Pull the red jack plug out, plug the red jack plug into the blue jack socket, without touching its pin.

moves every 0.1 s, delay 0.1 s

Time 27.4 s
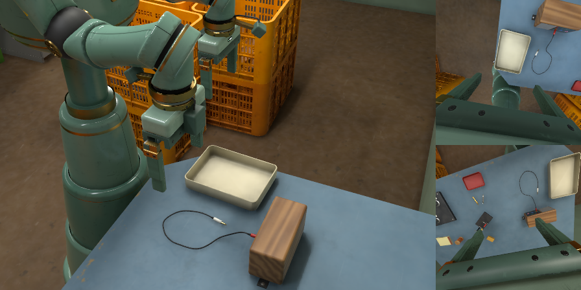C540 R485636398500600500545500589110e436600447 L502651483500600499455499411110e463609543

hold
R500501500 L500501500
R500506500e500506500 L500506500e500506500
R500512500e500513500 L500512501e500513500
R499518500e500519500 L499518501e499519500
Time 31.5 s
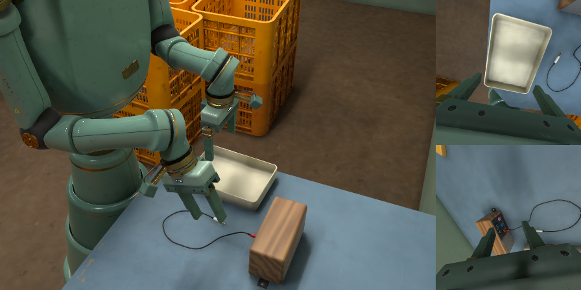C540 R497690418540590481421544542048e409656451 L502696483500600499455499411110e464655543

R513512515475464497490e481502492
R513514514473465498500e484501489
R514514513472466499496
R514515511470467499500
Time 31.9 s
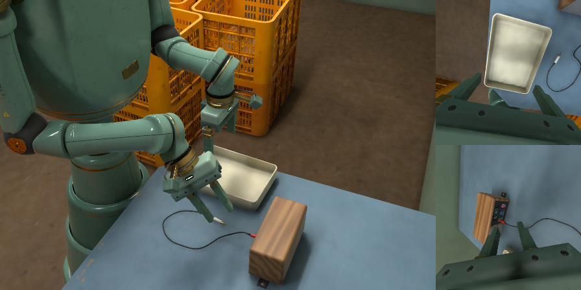C540 R503696425555580475416551479034e401657447 L502696483500600499455499411110e464655543

R514516508468468500500
R513517505468470501500
R514517502468472501500
R512515499471477501500
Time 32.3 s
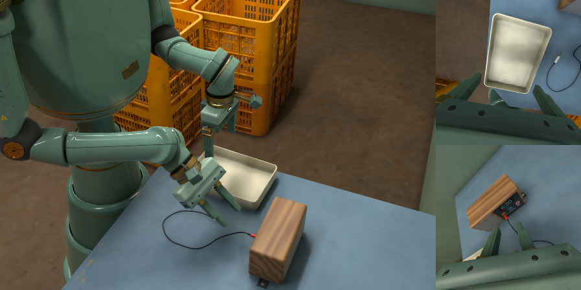C540 R509703429567567469439527426034e400656442 L502696483500600499455499411110e464655543

R509511498477483501500
R506507498484489500500
R503504498491493500500
R501501499496497500500
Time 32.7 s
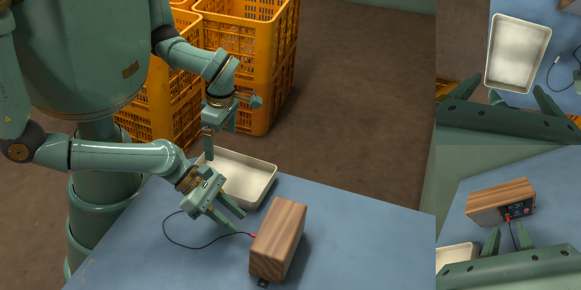C540 R512708429574558466457502410034e402656440 L502696483500600499455499411110e464655543

hold
hold
hold
R506505496500500501496
R513511493500500501488
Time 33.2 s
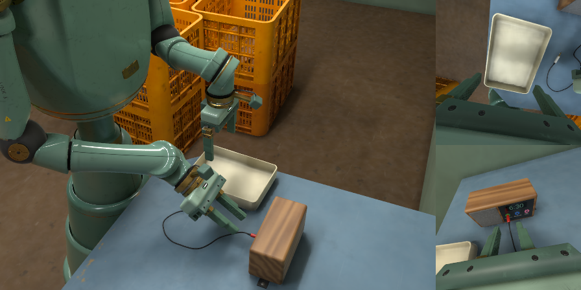C540 R512708428575557466459500409034e402656439 L502696483500600499455499411110e464655544

R516513492
R516512493500500500494
R512509495
R508506497
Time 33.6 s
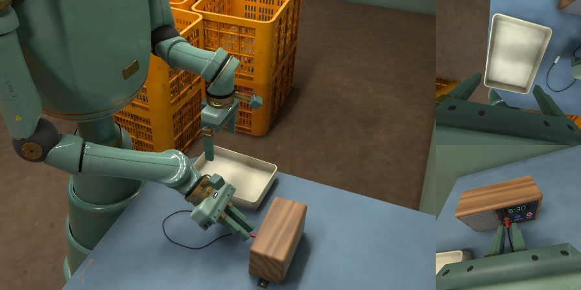C540 R518713425574558466459499409016e410655440 L502696483500600499455499411110e464655544

hold
hold
hold
R500500500500500500484
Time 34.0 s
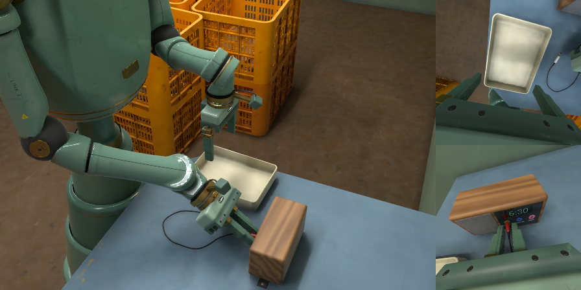C540 R521714424574558466459500409016e413655440 L502696483500600499455499411110e464655544

R500500500
hold
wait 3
R498500501
R495500502
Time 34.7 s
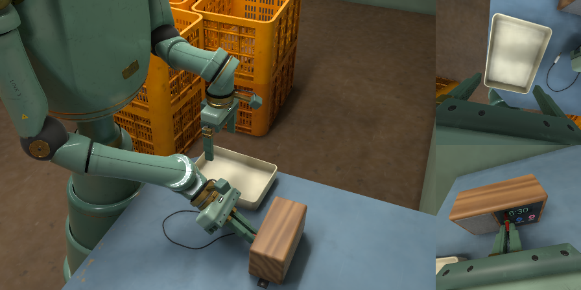C540 R521714424574558466459500409006e413655440 L502696483500600499455499411110e464655544

R493500503
R490500504
R489500505
R490500504
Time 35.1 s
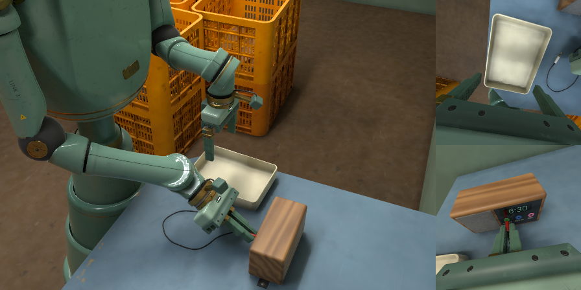C540 R519714425575557466459500409006e411655441 L502696483500600499455499411110e464655543

R494500501
R495500498
R494499495
R494499492
